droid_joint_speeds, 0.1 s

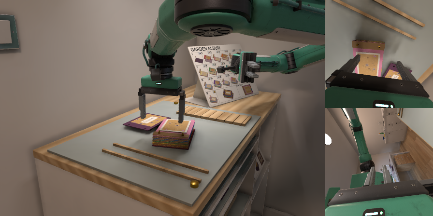R joints 63 35 -78 112 -26 52 6, 374 60 204, -58 81 0, 0 0 -100, 22. L joints 106 62 -117 108 93 -76 -28, 543 359 87, 0 -1 -100, 95 32 0, 110. Torso joints 638. Base. Camera 94 936 335, 59 -76 -29, -79 -61 0

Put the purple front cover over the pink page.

[0.01, 0.00, 0.00, 0.01, 0.00, -0.01, 0.01, 0.80, -0.11, -0.55, 0.05, -0.68, 0.23, 0.06, -0.52, 0.00, -0.004, 0.000, 0.000, 0.00]
